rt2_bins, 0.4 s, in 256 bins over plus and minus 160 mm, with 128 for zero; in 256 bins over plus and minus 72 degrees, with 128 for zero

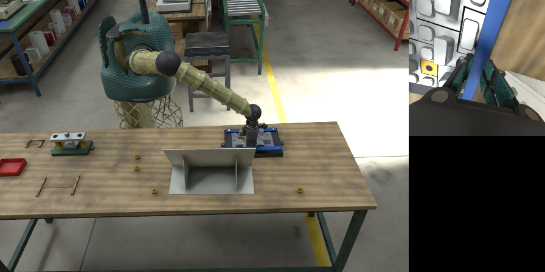R 768 -458 60, 0 0 -100, 24 -97 0, 26. Base. Camera 935 -1805 1276, -23 73 -64, 96 26 -5

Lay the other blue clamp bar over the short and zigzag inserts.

0 128 127 124 128 128 128 163 128 128 128
